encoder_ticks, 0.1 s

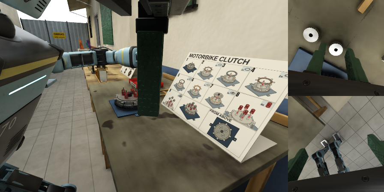R joints 160 65 -91 111 -61 114 -107, 399 -338 253, 0 0 -100, -35 -94 0, 110. L joints 123 48 -89 87 91 -92 72, 576 312 28, -1 0 -100, 55 -84 0, 35. Torso joints 338. Base. Camera 389 -398 307, 21 91 -36, 98 -22 1
3865,2785,1007,3313,1349,3343,832,110,3444,2598,1039,3037,3081,997,2866,35,338,0,0,2048

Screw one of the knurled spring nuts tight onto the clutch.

3865,2785,1007,3313,1349,3343,832,110,3431,2598,1038,3038,3073,1009,2866,35,338,0,0,2048
